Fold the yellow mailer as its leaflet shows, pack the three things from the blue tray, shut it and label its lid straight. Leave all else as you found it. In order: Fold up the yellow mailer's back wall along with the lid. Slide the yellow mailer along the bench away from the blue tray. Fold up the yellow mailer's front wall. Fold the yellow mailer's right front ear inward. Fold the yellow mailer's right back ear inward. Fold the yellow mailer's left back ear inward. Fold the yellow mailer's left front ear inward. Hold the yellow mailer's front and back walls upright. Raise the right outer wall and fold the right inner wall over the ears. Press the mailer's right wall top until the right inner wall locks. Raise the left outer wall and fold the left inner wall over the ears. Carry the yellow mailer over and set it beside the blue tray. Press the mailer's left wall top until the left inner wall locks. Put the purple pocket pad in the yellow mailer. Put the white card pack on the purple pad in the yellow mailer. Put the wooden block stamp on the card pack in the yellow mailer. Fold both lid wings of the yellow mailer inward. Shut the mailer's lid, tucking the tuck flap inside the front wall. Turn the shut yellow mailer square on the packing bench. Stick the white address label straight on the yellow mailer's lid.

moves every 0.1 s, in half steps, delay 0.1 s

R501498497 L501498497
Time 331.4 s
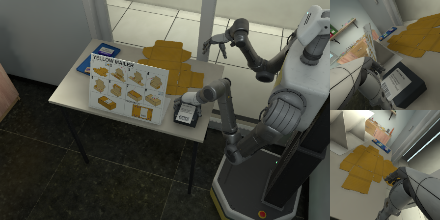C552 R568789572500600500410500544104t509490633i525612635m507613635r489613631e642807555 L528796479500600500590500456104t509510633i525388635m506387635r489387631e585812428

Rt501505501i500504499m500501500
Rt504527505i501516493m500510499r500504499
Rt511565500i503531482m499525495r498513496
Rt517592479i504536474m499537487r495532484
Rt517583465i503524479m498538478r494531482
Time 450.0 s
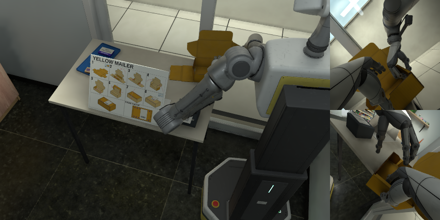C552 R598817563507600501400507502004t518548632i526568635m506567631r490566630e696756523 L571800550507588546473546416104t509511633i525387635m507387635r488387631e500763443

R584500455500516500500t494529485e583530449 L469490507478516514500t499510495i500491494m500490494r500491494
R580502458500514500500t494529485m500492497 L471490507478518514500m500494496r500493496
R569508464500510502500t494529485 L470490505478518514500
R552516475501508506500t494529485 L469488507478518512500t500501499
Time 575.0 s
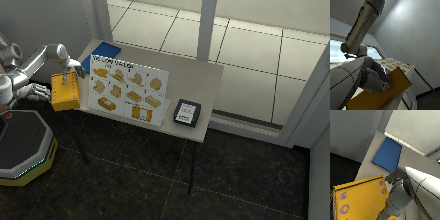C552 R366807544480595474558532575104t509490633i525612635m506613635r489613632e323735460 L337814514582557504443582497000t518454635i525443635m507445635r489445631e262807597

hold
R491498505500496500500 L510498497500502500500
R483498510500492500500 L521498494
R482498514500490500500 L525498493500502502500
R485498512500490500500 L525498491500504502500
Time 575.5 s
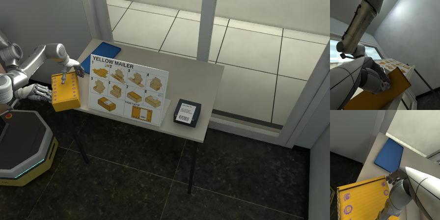C552 R364807545481595474555532577104t509490633i525612635m506613635r489613632e323735460 L340814513582557503443582498000t518454635i525443635m507445635r489445631e263806597

R485498512500490500500 L525498491500504500500
R485500512500490500500 L523500492
R483498510500490500500 L521500492500502500500
R481498508500490500500 L521498490500504500500
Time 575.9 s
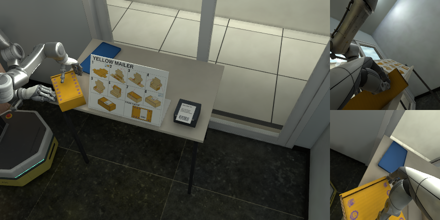C552 R362807548483595472549532581104t509490633i524613635m506613635r489613632e323735461 L346815511582558502442582499000t518454635i525443635m507445635r489447630e266805595

R479498506500488500500 L521498492
R479498504500488500500 L521498494500504500500
R478498502500490500500 L521498494500504500500
R478498502500490500500 L521498494500504500500
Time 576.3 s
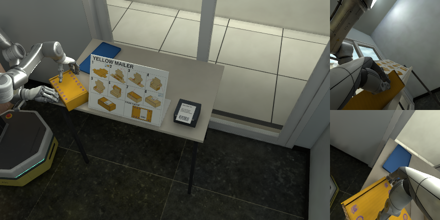C552 R358807549486595471542532585104t509490633i525613635m506613635r489613632e323735461 L350814509582558500442582501000t518454635i525443635m507445635r489447630e270804594

R478498500500490502500 L521498494
R478498498500490502500 L521498496498504500500
R479500494500488500500 L523498496
R479500492500488500500i501498500 L525498497500504500500
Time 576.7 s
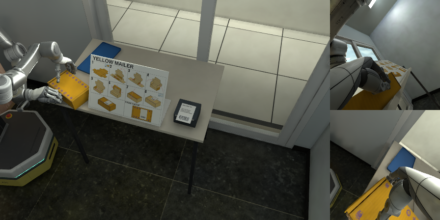C552 R354807548488595470536532588104t509490633i525613634m506613635r489613632e323735460 L355814508582558497442582502000t518454635i525443635m507445635r489447631e273803593

R479498490500490500500 L525498497e526488501
R481498488500490500500i501498501 L524500499500504500500
R481500486498490500500 L524500501
R483500488498490500500 L522498500500502500500
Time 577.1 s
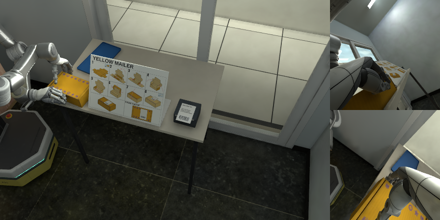C552 R350807546490595469529532590104t509490633i525611635m506613635r489613632e322734457 L361815507582558496443582503000t518454635i525443635m507445635r489446631e277801593

R489500493i500499500 L514498500
L504498500
R498498500
hold
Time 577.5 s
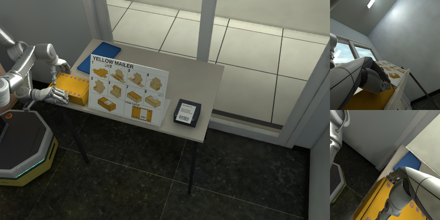C552 R349807545491595469525533591104t509490633i525613634m506613635r489613632e322734455 L363814507582558495443582503000t518454635i525443635m507445635r489446631e279800593

R498496502t500501501i500501500m500499501r500498500 L494498501m500501500r500498500
R503492512t501505501m500496501r500495500 L474494495500502500500t499505500i500494501m500493501r499490502
R506486523t501508501i499501500m500492500r500492500 L453490491502502500500t496521501i501483502m500483502r499479502
R505476525t502510501m500490500r500490500 L446486494510504503500t496526501i502473501m500473501r500471500
R504466519t501503500m500490500r499490500 L450486498517508508500t496526499i499479499m500480499r500479499
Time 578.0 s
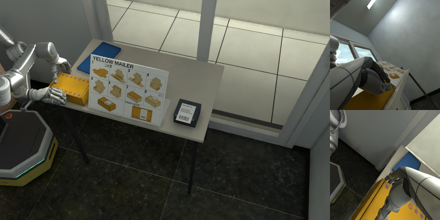C552 R350805547491594468525533591099t510495634i525614634m506606635r489606631e323733458 L357813506581558495442581505018t516466635i526431637m507433636r488430633e275802594

R503460512t498485495m500490500r499490500e509472509 L449482502525512511500i499486499m500484499
R502460504502500500500t498483494m500490500r500490500 L443480504529514511500m500491499r500494499e487506527
R501462490504500496500t499491497m500489500r500489500 L441478506531516511500i500497500e489504525
R501468472509502493500t500503502m500489500r500489500 L441478504531516511500e488504519
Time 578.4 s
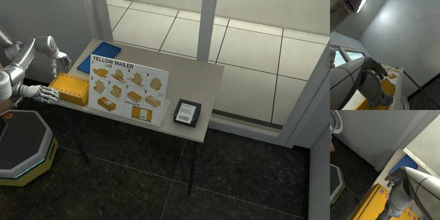C552 R350798549491595469525532591102t508486631i525614634m506595635r488594631e324728459 L347810506577564499438575523056t513486634i525413636m507413635r488413632e272803597

R500476442517504488500t501509504m500489500r500489500 L439480503533516514500t500501500e489506513
R503480418526506485500t501510503m501489500r500490500 L439480503533516514500e491504507
R503482402528506481500t502511501m501489500 L443480504533516514500e494502503
R504482396530506479500t502510500m500495500r500495500 L449478508531516513500e498500502
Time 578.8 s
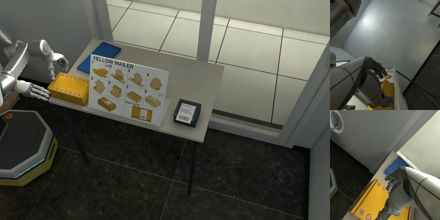C552 R352793539499598481530519594088t509493634i525614634m506580636r489580632e318728442 L334807507570571506436560547059t512487634i525412636m507411635r488411631e269804601

R504482396530506479500t501509500m500496500r500495500 L454478517530516515500e506498505
R503484398530506479500t501509500 L463478526528516515500
R503484398530506479500t502510500r500498500 L476480538528518517500
R504484396530508479500t502510500 L487480547526518519500
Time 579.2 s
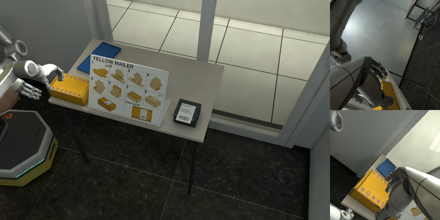C552 R353789518514599503535492593072t511505634i524614634m507573636r489573632e299732415 L324802511564576514437541566059t512487634i525412636m507411635r488411631e270804602

R503484398530508479500t502510500 L504478559524518523500
R503486398531506477500t502510500 L518480572521518525500e543478545
R505488398531506477500t502510500 L535482582517518524500e549470562
R505490398530508479500t502511500 L550482590515516526500e548464572
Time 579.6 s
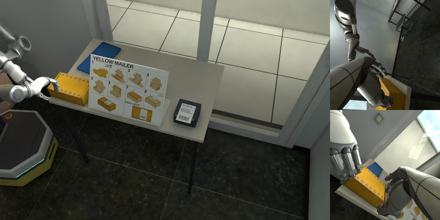C552 R355785496530592524536465587059t513518634i524614634m507573636r489573632e275730397 L324799523553582520444517581059t512487634i525412636m507411635r488411631e276801610

R506492394530512479500t500507499i500492502m500497499r500513500 L558484591511514525500e546458576
R506496390528516479500t500498500i500497501m500500499r500501500 L562486589506512523500e540454579
R504502390526518481500t500499500i500497500m500501500r500497500 L565488588504510521500e535450580
R504508390524520481500t500501501i501498499r500494500 L567490586504510521500
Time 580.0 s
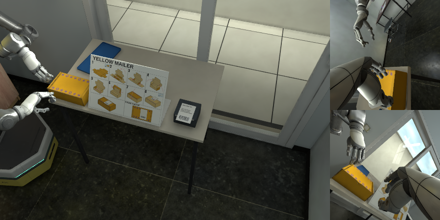C552 R357783471548577541536439571048t514525634i524607637m507572635r489578632e259718389 L338796545539590521453500588059t512487634i525412636m507411635r488411631e287790631

R504514390524524483500t500503500i501494499r500497500 L569490586504510521500
R504520392522526484500t500503500 L567490586504510523500
R506526396520530486500i500498498e480526498 L567488586504510523500
R505530398517532490500i500497499 L567490586504510521500
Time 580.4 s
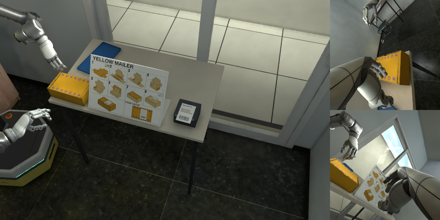C552 R359785450562564544537426555042t515528634i525600637m507573635r489573632e253721387 L350794561527594522460491591059t512487634i525412636m507411635r488411631e292780643

R505534400515534492500i500493500 L567490588502510520500
R505538402515536494500i500491500 L567490586502510520500e527446529
R505540404515538494500i500490500 L567490586504510521500e532448518
R504540406513538495500i500490500 L567492586504510521500e537448510
